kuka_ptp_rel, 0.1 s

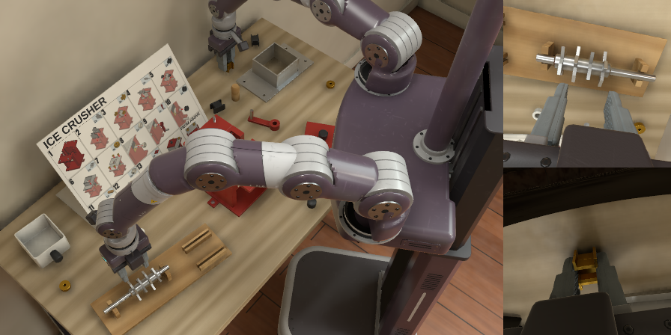R joints 31 79 6 57 1 39 -2, 498 -447 21, -1 2 -100, -50 -87 -1, 24. L joints 12 66 0 74 0 40 128, 554 297 116, 0 0 -100, 64 77 0, 44. Torso joints 825. Base. Camera 186 820 1364, 10 -55 -83, -98 -18 0

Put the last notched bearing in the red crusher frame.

R: GRIP(0.0)
